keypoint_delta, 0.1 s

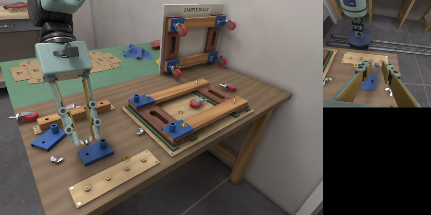R -181 366 414, 32 80 -51, -82 -3 -57, 36. Base. Camera 1297, 4 54 84, 100 -7 0

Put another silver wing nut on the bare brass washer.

R535489497489520555522524548 B500500500
